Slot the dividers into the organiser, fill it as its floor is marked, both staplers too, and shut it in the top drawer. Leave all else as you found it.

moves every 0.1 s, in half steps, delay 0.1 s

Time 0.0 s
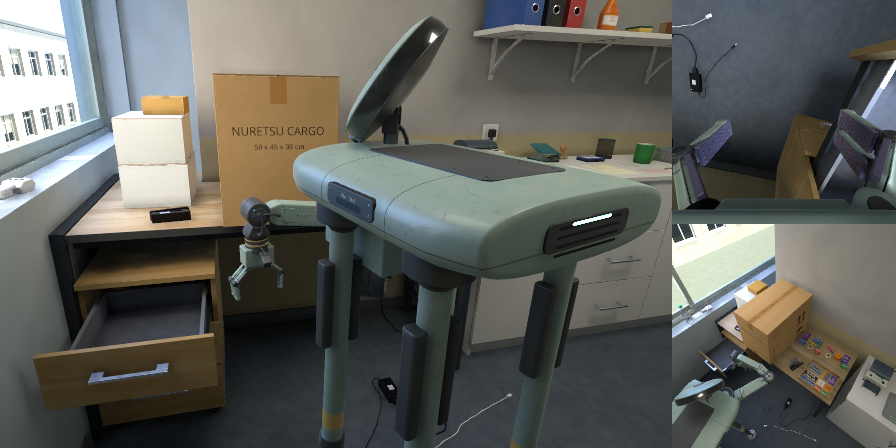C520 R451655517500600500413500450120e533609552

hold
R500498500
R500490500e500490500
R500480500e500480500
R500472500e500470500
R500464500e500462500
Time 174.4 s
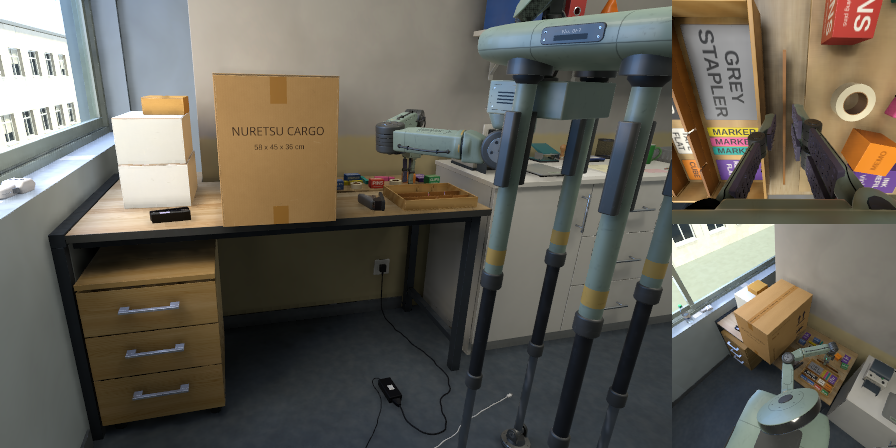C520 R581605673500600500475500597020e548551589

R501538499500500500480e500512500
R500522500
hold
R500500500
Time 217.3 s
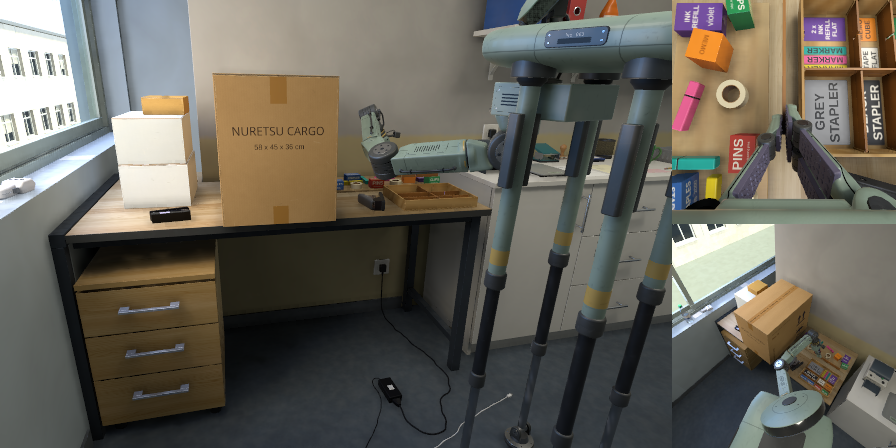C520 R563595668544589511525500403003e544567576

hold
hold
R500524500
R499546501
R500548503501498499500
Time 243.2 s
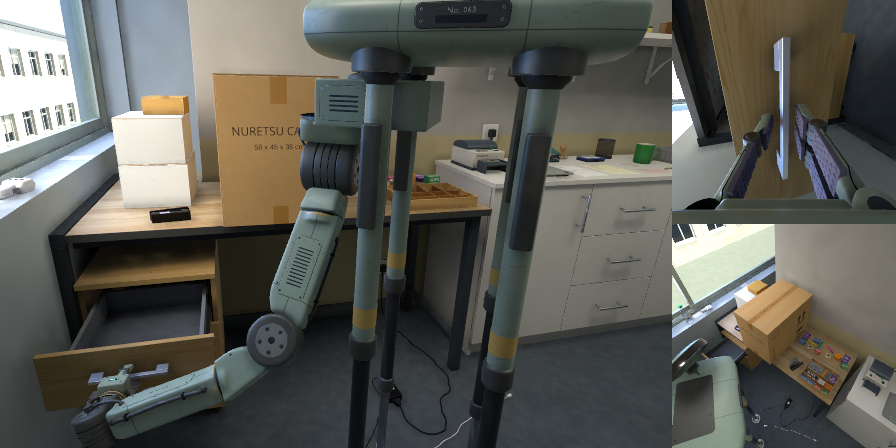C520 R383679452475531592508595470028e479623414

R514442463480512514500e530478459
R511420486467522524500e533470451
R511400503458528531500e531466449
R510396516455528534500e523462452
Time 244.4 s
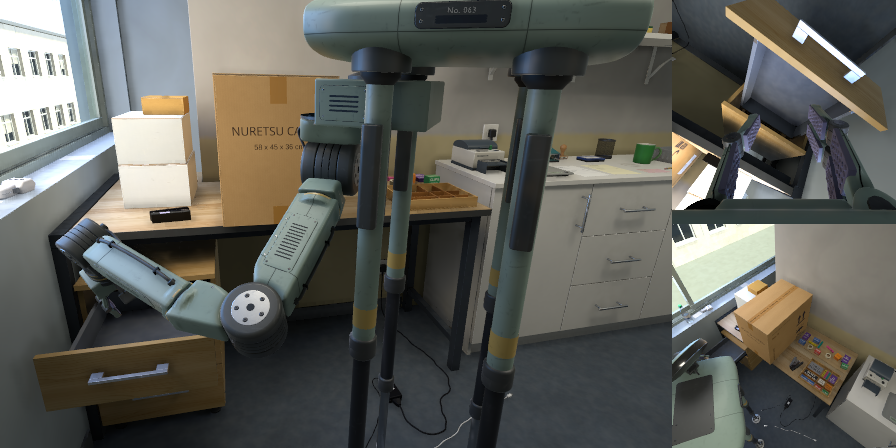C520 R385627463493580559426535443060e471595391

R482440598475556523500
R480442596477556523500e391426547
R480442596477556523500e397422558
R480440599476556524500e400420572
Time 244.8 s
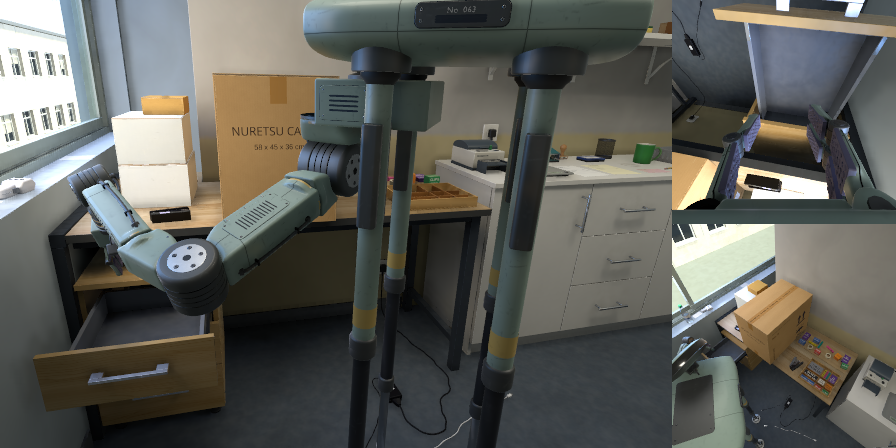C520 R381614484501590544404513475060e446580398

R479442598476556524500e409420582
R477450596475556523500
R477454599476554521500
R477462602480552517500
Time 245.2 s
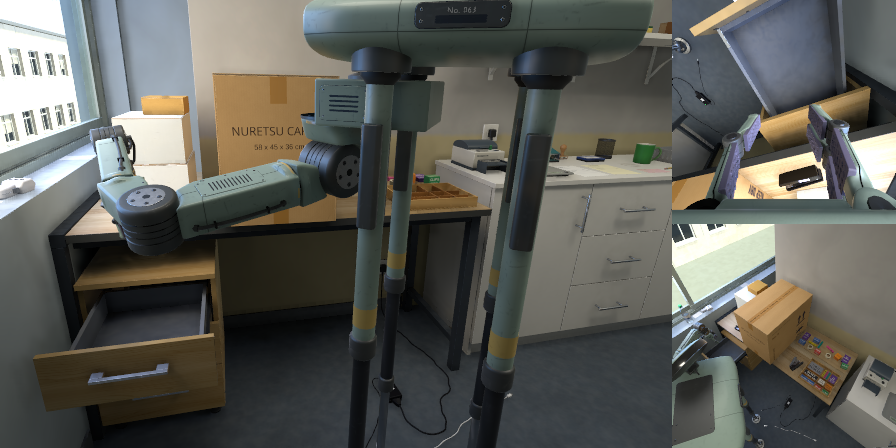C520 R377601505500597526402496518060e426562416

R476472600484548513500
R476480600487544507500e463458613
R474486602489542503500
R474494599489540503500
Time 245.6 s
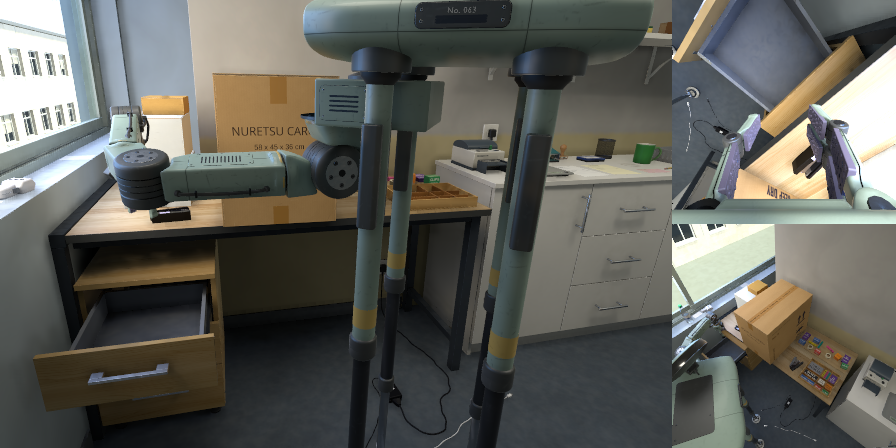C520 R372595528499599513416492553060e415552442

R473498600489542503500
R473500598490540501500
R476500589492536503500e514480627
R480502571493528504500e520480605
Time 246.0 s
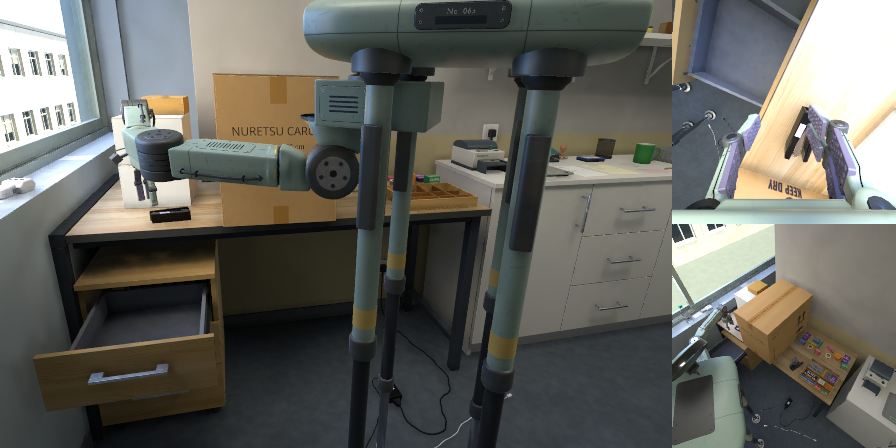C520 R366593550501600504437498577060e413547472

R484502549494520503500
R490502524
hold
R497502497
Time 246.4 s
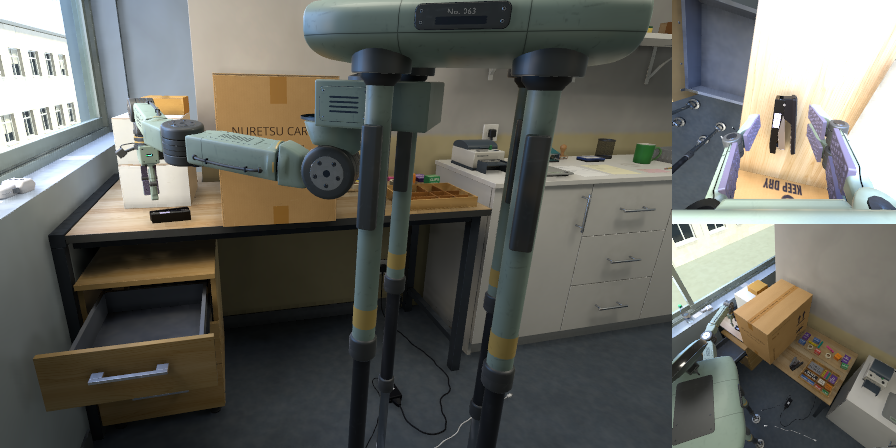C520 R363593561501600500450501587060e417544490

hold
hold
hold
hold
R500502497
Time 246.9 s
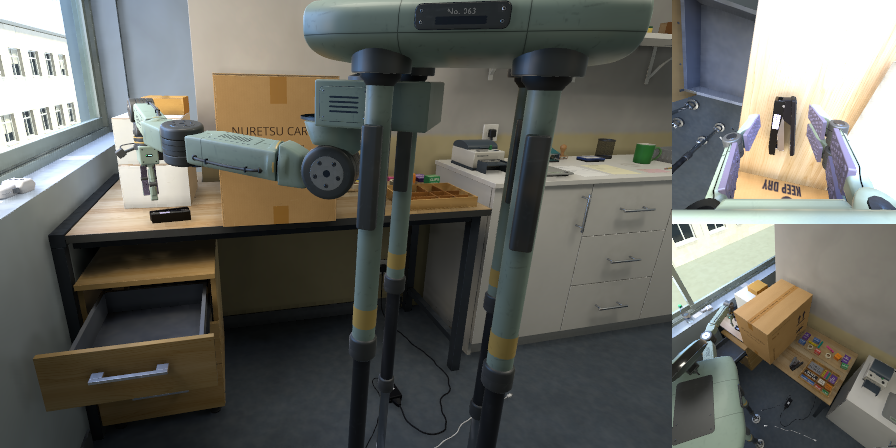C520 R363593561500600500449500586060e417544490

hold
hold
hold
R500524503500502500500
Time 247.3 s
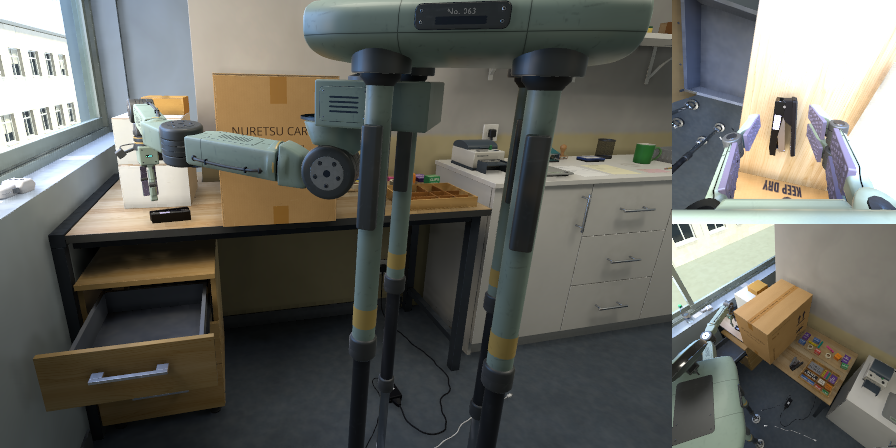C520 R363594561500600500449500586060e417544489

R497546503
R497552503
R499542501
R501538501
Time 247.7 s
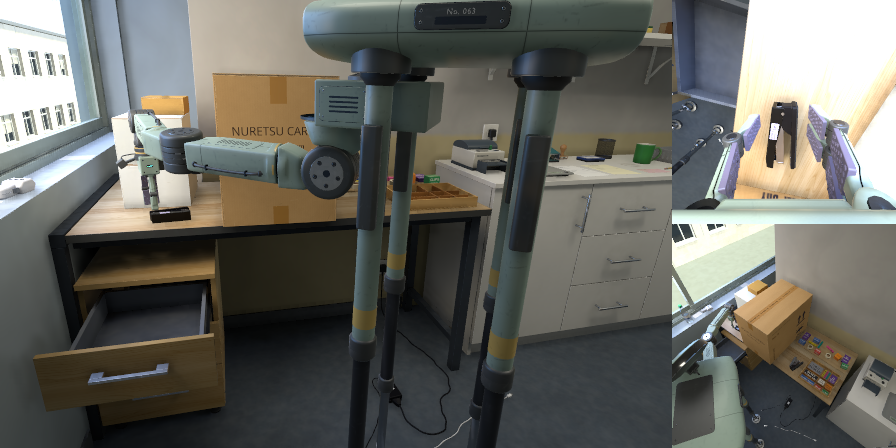C520 R363602561501600500450500587060e416548489

R500532500501500501474
R500522500
R499506499
hold
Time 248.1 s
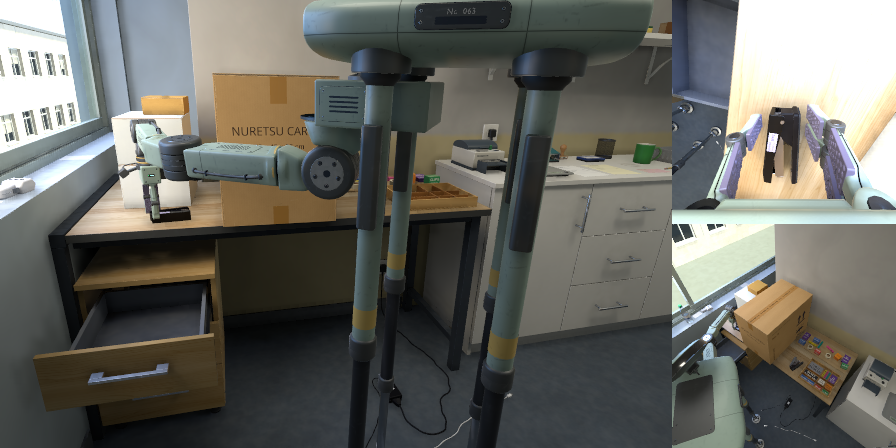C520 R363608561500600500450500587052e416552488

hold
hold
hold
hold
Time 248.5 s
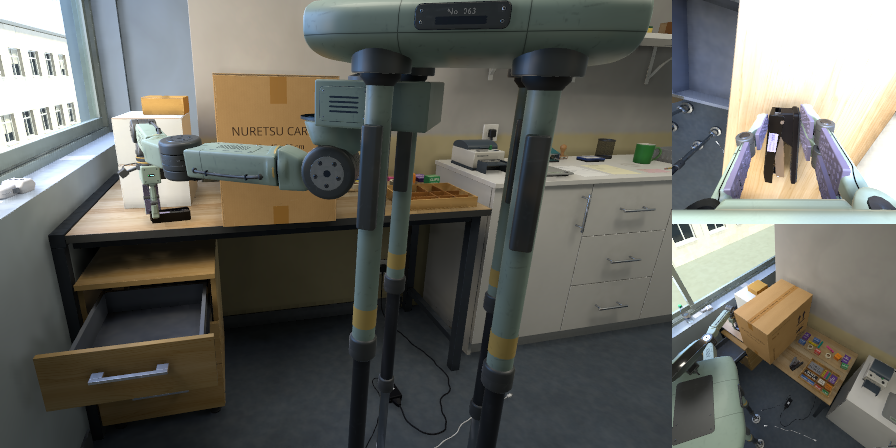C520 R363608561500600501450500587040e416552488

R500494500500500500490
R500472500
R500444500e501468504
R503428497e500456503
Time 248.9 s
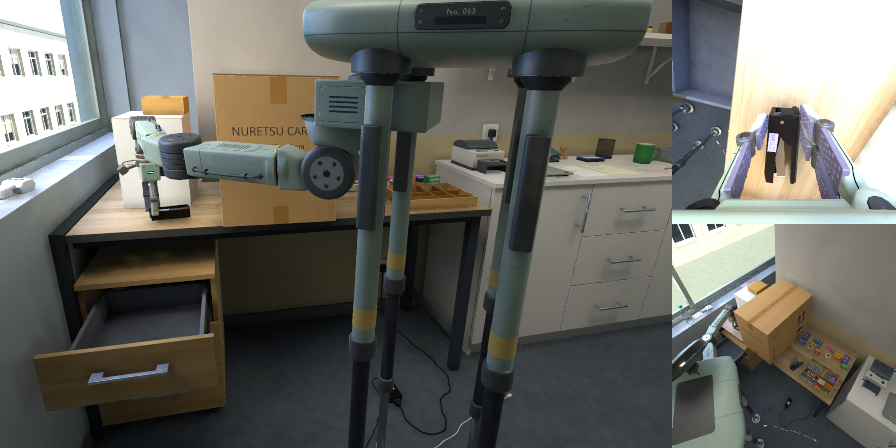C520 R363604561500600501450499587039e416551488

R507428493499498499500
R513446487499484499500
R518468482500468500500
R524484476501460499500
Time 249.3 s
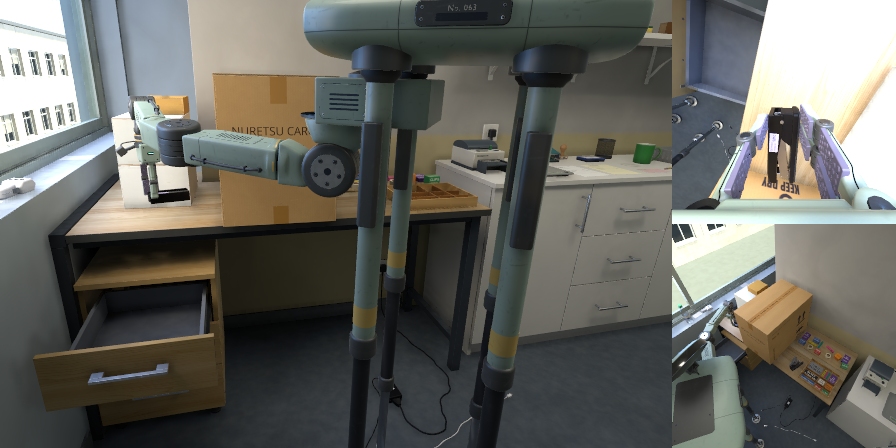C520 R365591559500600500443500582038e416543487

R527490473501456499500
R528494472500454497500e493498453
R528496472499454499500
R527496470499454499500
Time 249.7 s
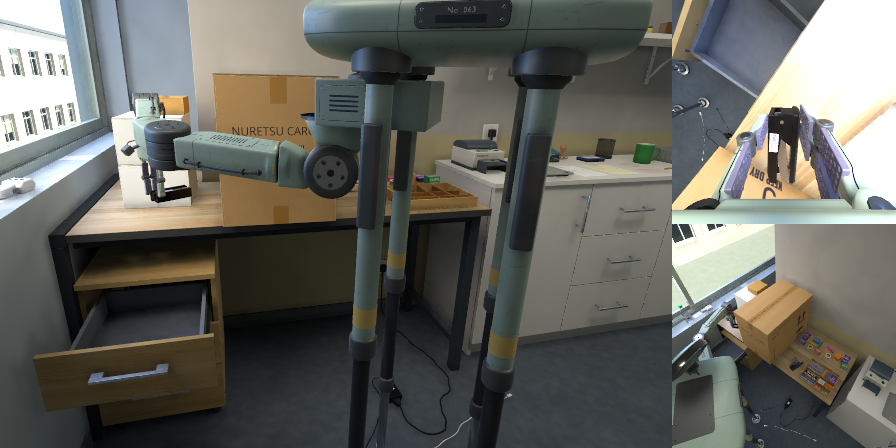C520 R370589553500600500419500559038e414543476

R530496470501454499500
R530496470501454499500
R530496470500454497500e499496459
R530496470500456497500e499498462
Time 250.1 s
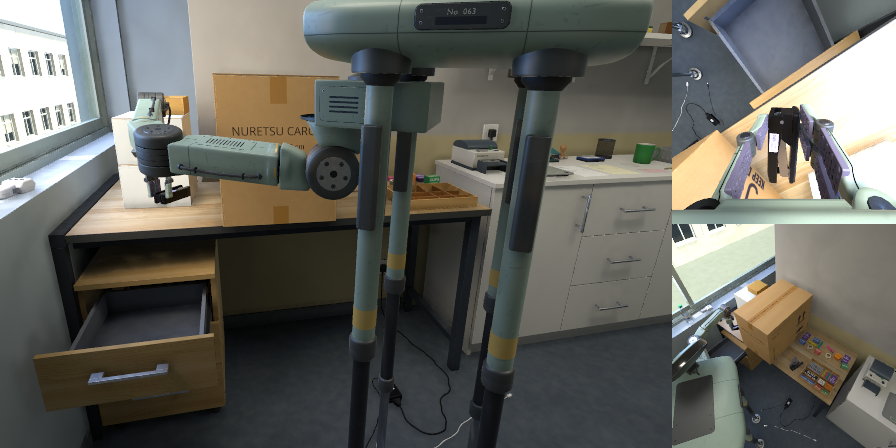C520 R377588547499600501404499528038e413544466

R530496470499456499500e500502463
R527498470500456500500e500502466
R527498470500454500500e501500465
R530494470501454499500e503500460
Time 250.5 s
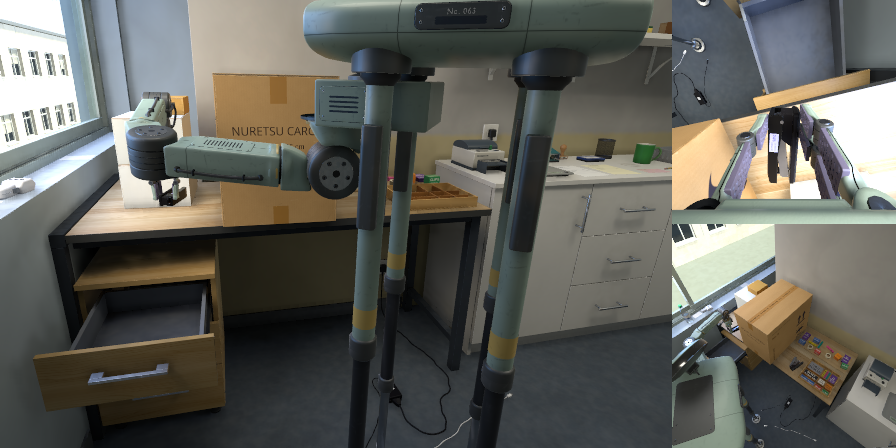C520 R383588541499600500400499495038e413544458

R531494472501454499500e503496466
R530496473500456500500e507476462
R528498475499456499500e509468466
R531496475500454497500e507480470
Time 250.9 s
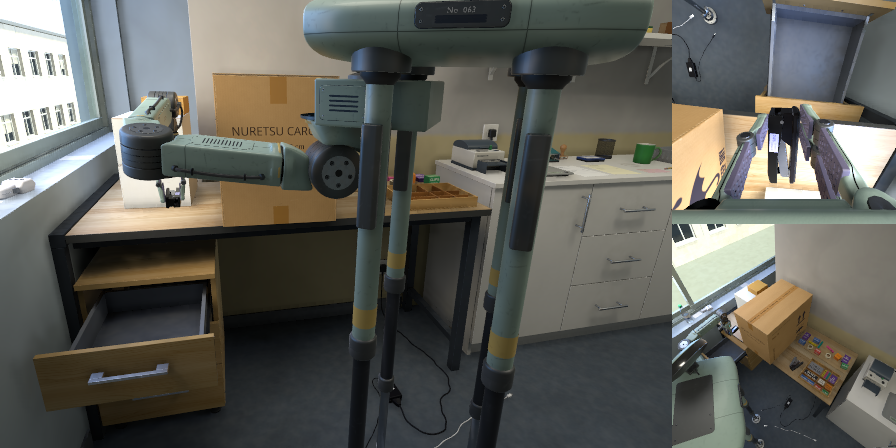C520 R390587534499600500408499461038e414542449

R533496476501456499500e507494467
R531496475500456500500e507496467
R531496477500454500500e507494473
R528498480500456500500e507492476
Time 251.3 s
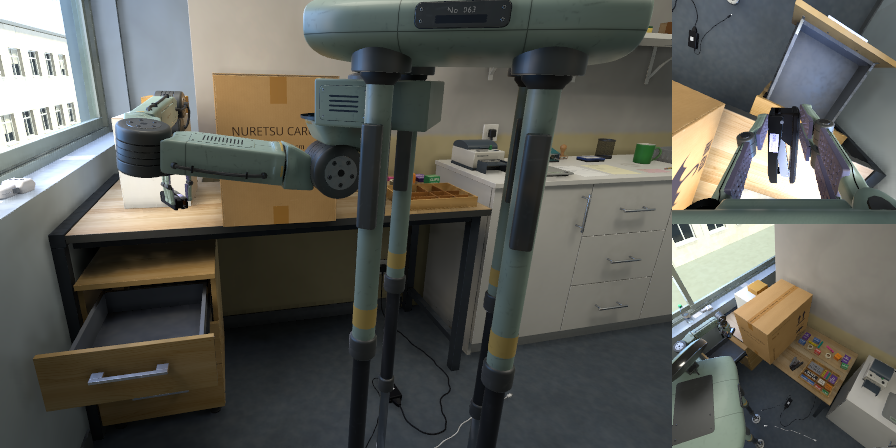C520 R396586529499600500427500432038e415539442

R528498480501456499500e507492479
R531498480501454499500
R531498480500456500500
R531498483499456499500
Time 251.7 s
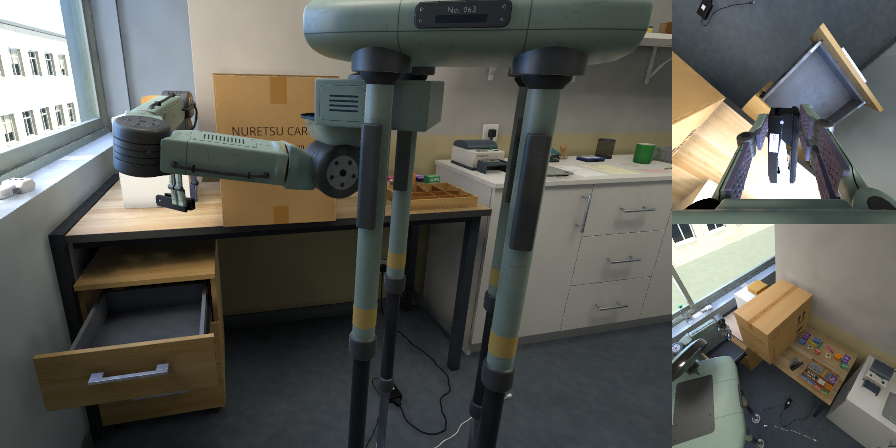C520 R403586525499600500454500411038e417537436

R531498483499454499500
R531498483500454500500e510486479
R531498483500456500500e511482477
R531498483500456500500
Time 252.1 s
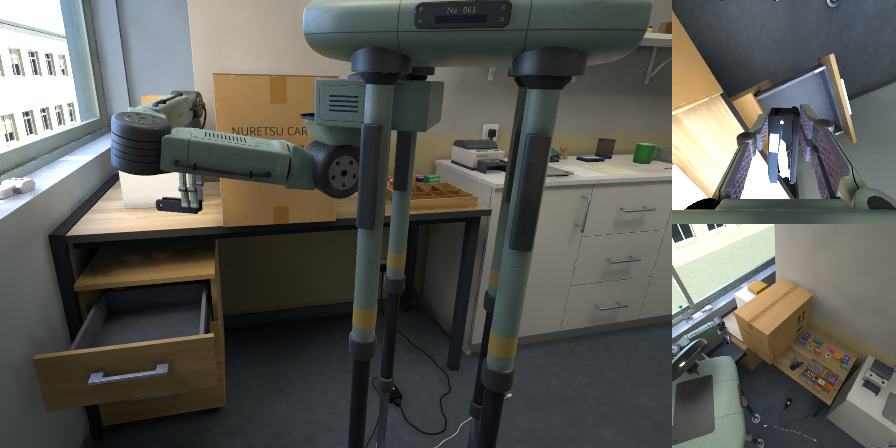C520 R410586521500600500487500401038e419536432

R531498483500454500500
R533498482500454500500
R533498484500456500500
R533498484500456500500e511484480
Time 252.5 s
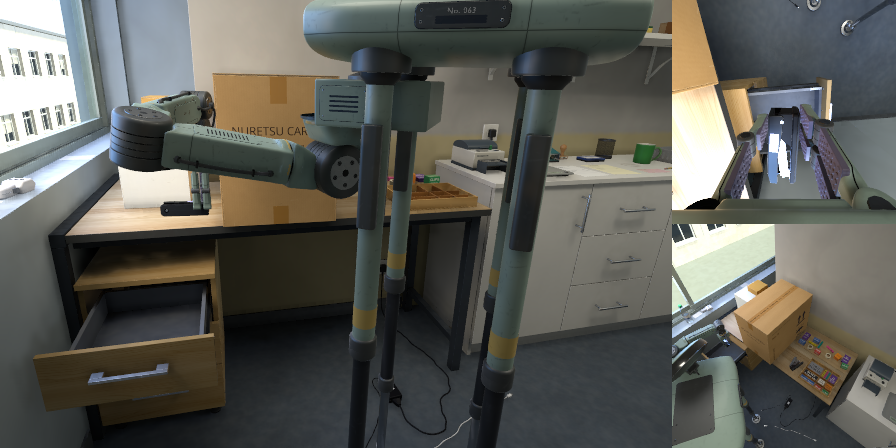C520 R417586517500600500520500402038e421533428

R533498484500454500500e513478482
R531498483500454500500e513482482
R530498484500456500504e513484482
R530500484501456499500e514484486
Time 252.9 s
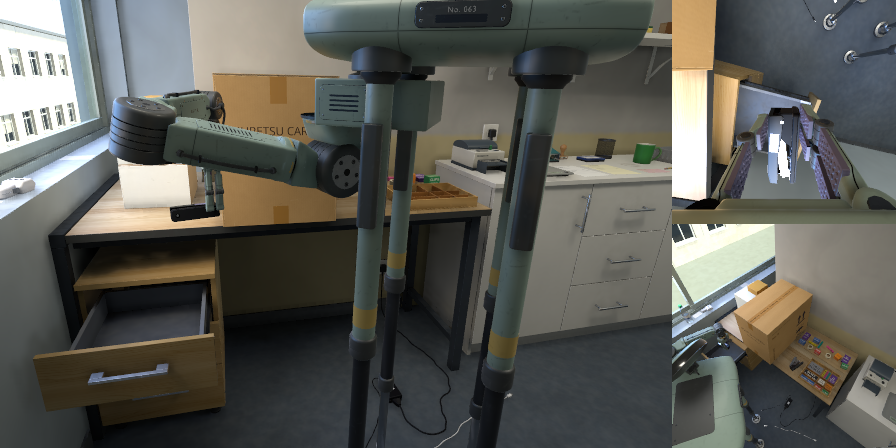C520 R424586514500600500552500415038e424529424

R530504484499456499500e513482484
R531508486500462500500
R534514483500470500500
R535522482500484500500
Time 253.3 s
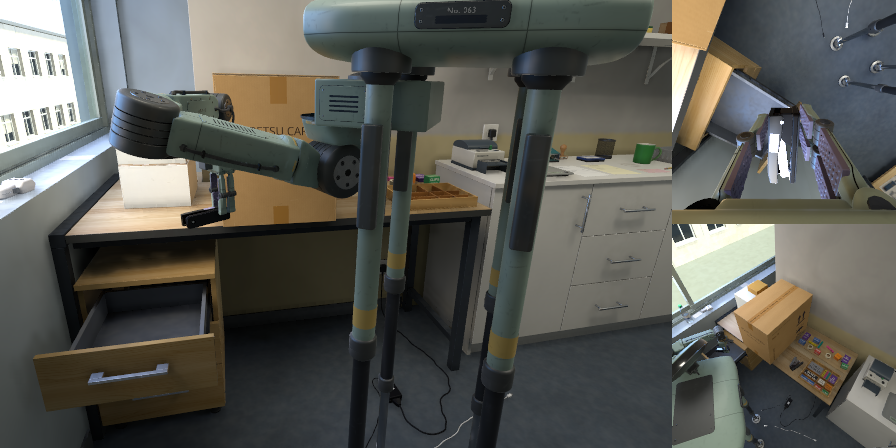C520 R431587510500600500576500434038e426526420

R534528483
R521518490
R507506496
hold
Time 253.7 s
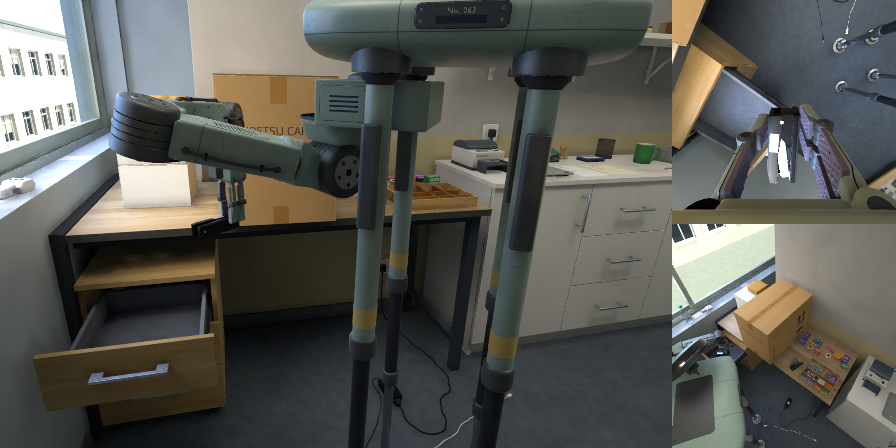C520 R436591507500600500578500438038e428527417

hold
B499499499
B494496494
B484489483
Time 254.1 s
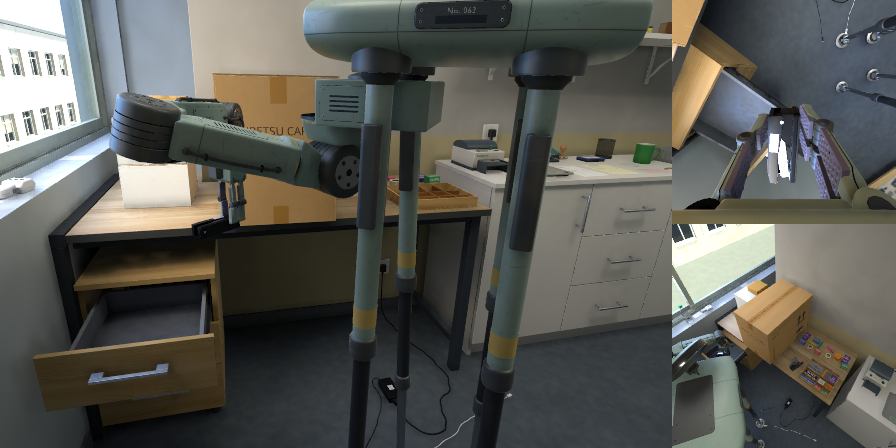C520 R437592508500600500578500438038e428527417

B472481471
B462475461
B455471455
B449468449
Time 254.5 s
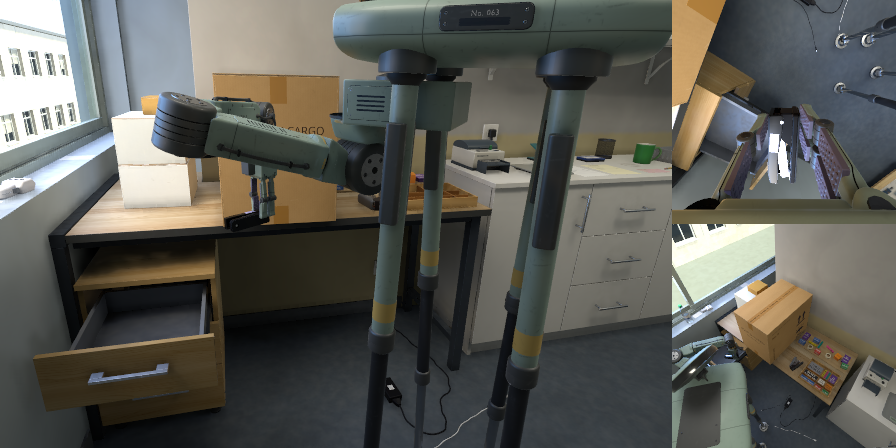C520 R459592522500600500572500430038e439527430

B449468448
B450468448
B455471454
B463476462
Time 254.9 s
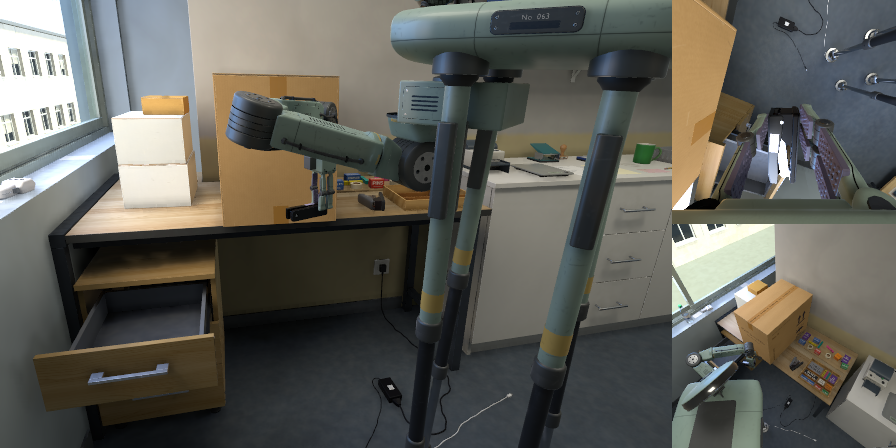C520 R498591541500600500560500420038e464527454

B471481470
B483489482
B494496493
B501497497
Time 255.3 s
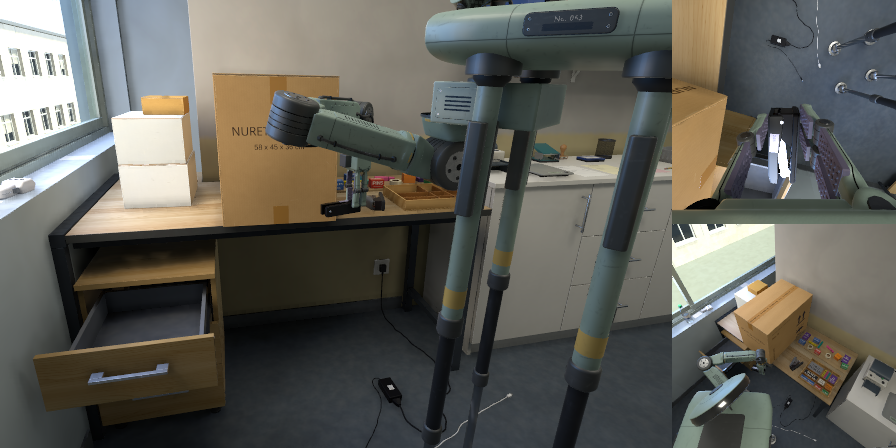C520 R519591548499600500554500416038e481527466

B504492494
B505484488
B505478483
B506473480
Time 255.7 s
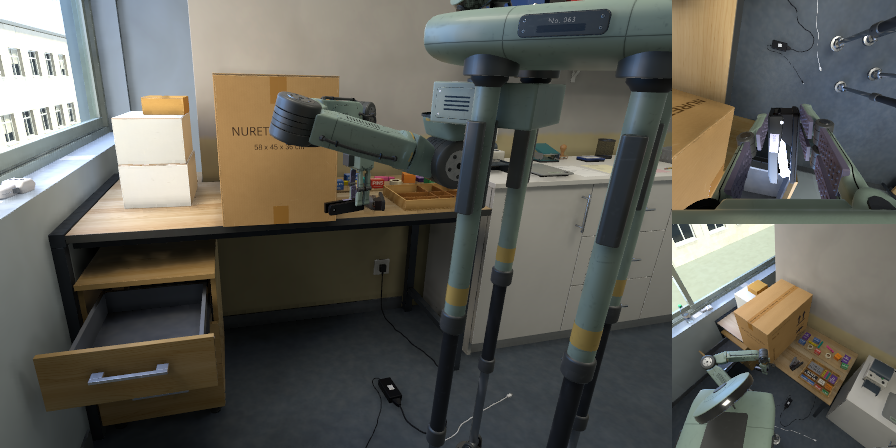C520 R523591555500600500552500414038e483527471

B507468476
B507465473
B508462471
B509460469
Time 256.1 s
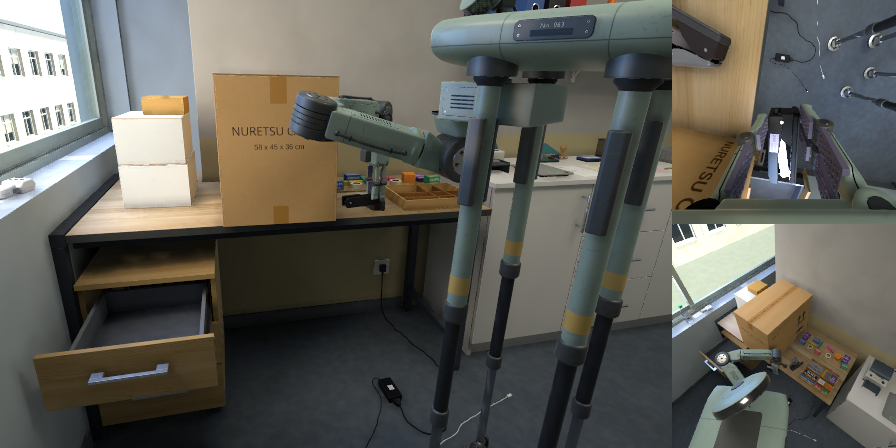C520 R538591574500600500545500411038e491527492

B509459468
B509458468
B509459469
B509461470
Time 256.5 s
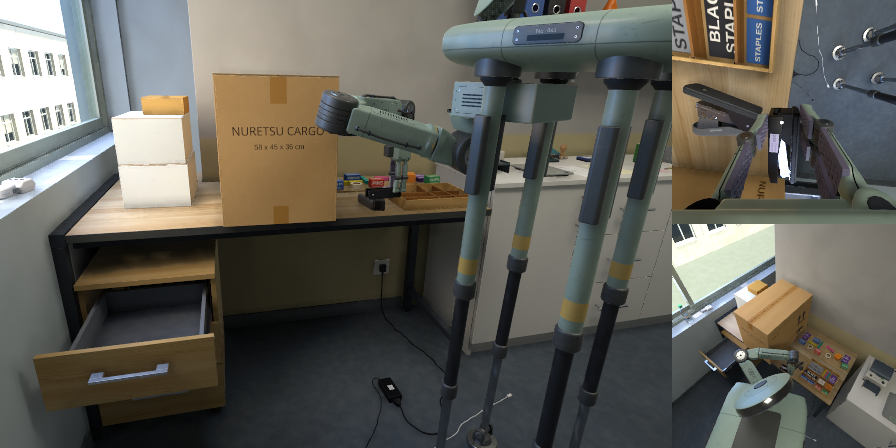C520 R559591597500600500536500407038e504527520

B509464472
B508467474
B507471477
B506475480
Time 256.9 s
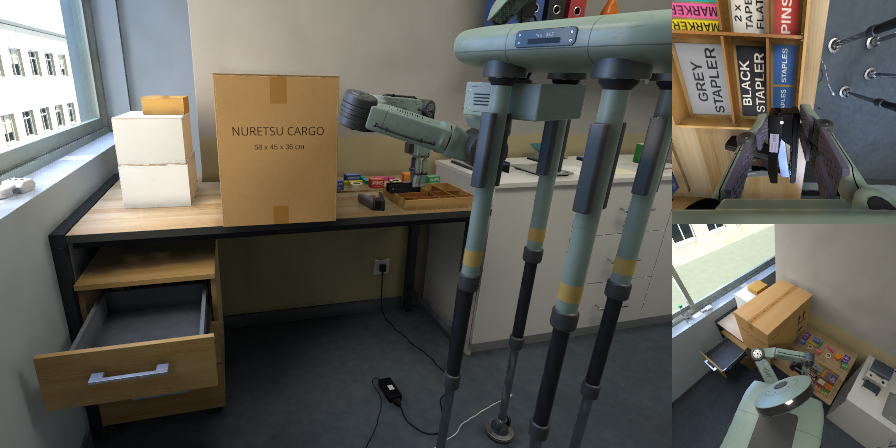C520 R579591615500600500528500404038e518527544

B504480485
B503486490
B502492494
hold
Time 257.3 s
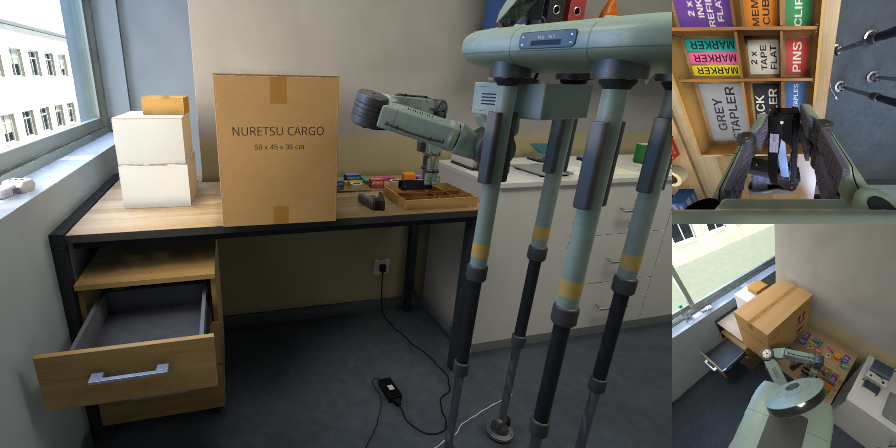C520 R590591623500600500524500403038e528527557

hold
hold
hold
hold
R504500518
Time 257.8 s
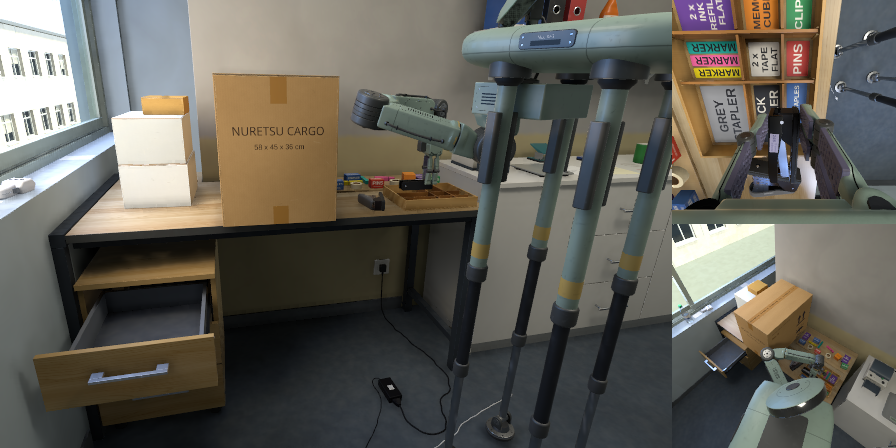C520 R590591623500600500524500403038e528527557

R510502535
R510512535
R507518524
R503512511
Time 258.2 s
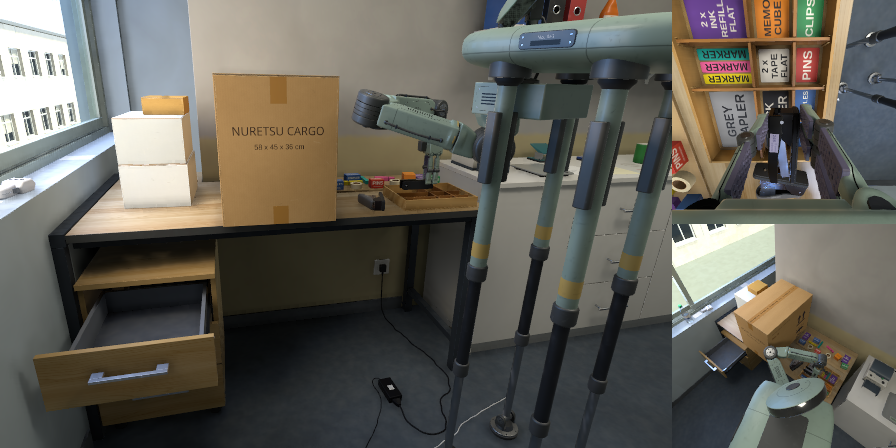C520 R591593629500600500524500403038e529527564

hold
R500500500
hold
R500502500
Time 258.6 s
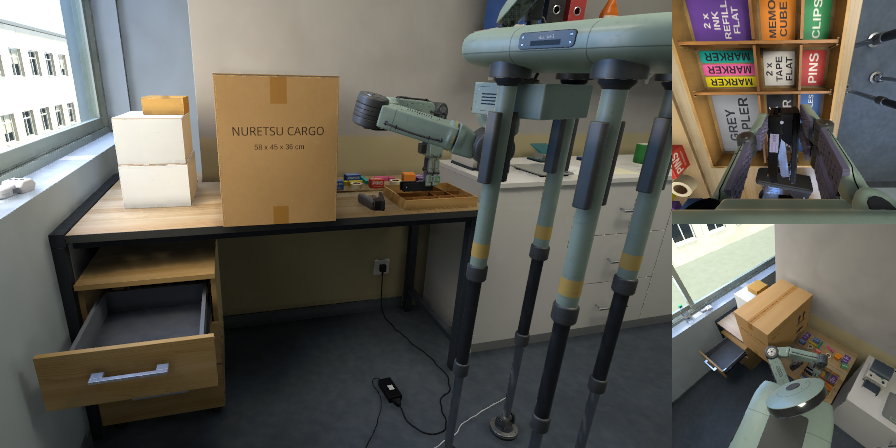C520 R592594631500600500524500403038e529528565

R499512499500498500500
R496524499500496500500
R497530500
R500530500
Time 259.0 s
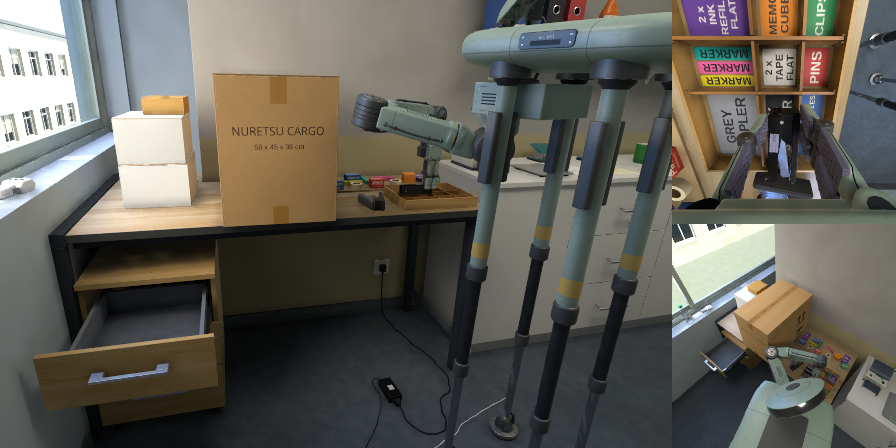C520 R591598630500600500526500403038e529530565

R501528499
R500526500500500500513
R500516500
hold
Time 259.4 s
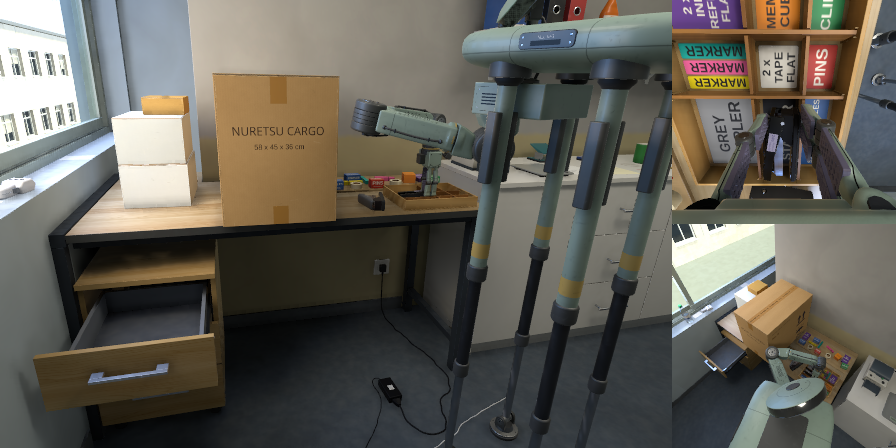C520 R591604630500600500526500403043e528533566

hold
hold
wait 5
R499474507e506482503
R499452518500500500485e510472510
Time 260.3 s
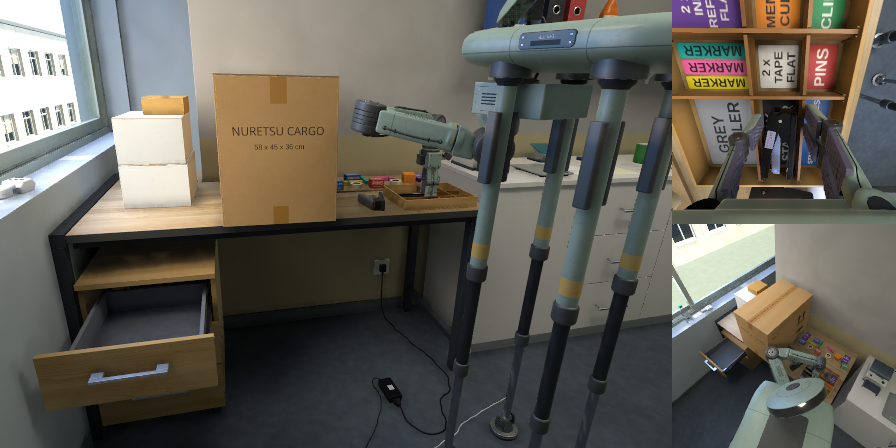C520 R591605630500600500526500403051e528533566

R499452547500504500500e514474531
R496466578500508500500e520492559
R490478603500510500500e524502575
R482484615500512500500e527506578
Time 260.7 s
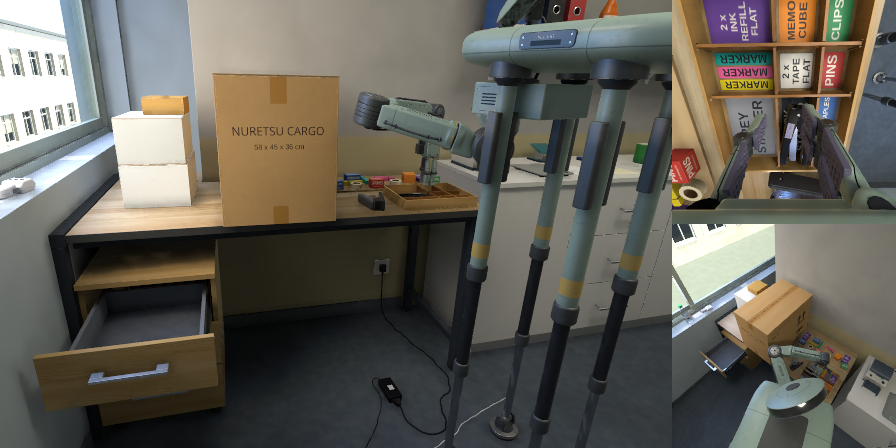C520 R591595640500600500523500403040e531529573

R469490616501512501500e528508571
R457494616501514501500e530510566
R449498613501514501500e531514565
R445498612503512500500e532514561
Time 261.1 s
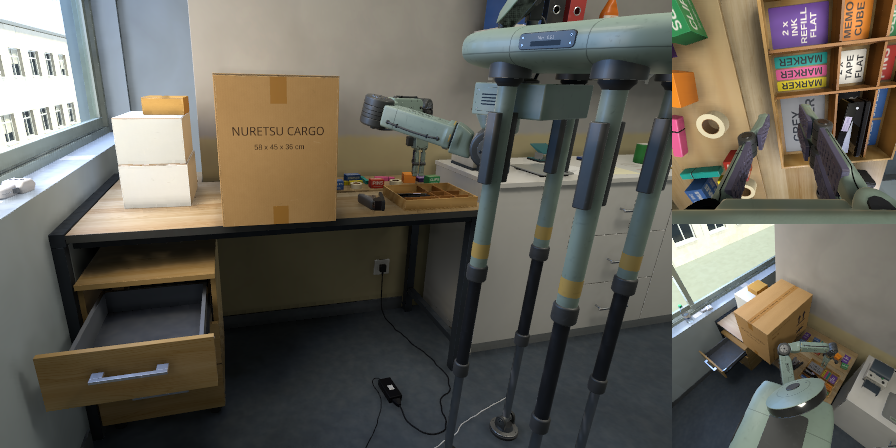C520 R585593665500600499514499401036e537531589

R442498612503512500500e538516564
R443498607503514503500e545518568
R443500607503514503500e555514572
R448504603501512501500e566514572
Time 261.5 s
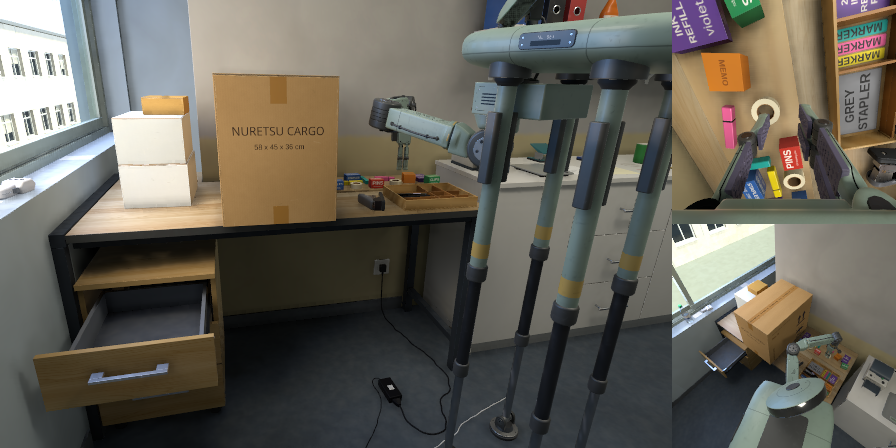C520 R573592689501600499504499400036e546534604

R453512589503508503500
R465520569503506503500
R473526549
R480528534
